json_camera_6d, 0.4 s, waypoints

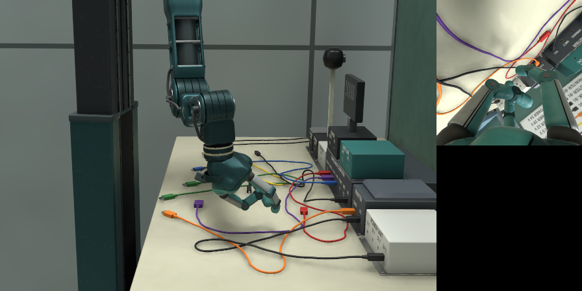R 99 129 1292, 66 66 37, 68 -73 7, 32, tips 0 30 107, 19 11 152, -19 11 152. Base. Camera 480, 1 -97 -23
{"arm": {"position": [0.099, 0.129, 1.292], "rotation": [-0.315, -0.206, 0.926, 0.683, -0.727, 0.071], "gripper": 0.032, "thumb": [0.000, 0.030, 0.107], "index": [0.019, 0.011, 0.152], "middle": [-0.019, 0.011, 0.152]}, "base": [0.000, 0.000, 0.000]}

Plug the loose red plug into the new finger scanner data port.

{"arm": {"position": [0.133, 0.126, 1.333], "rotation": [-0.688, -0.160, 0.708, 0.532, -0.775, 0.342], "gripper": 0.032, "thumb": [0.000, 0.030, 0.107], "index": [0.019, 0.011, 0.152], "middle": [-0.019, 0.011, 0.152]}, "base": [0.000, 0.000, -0.001]}
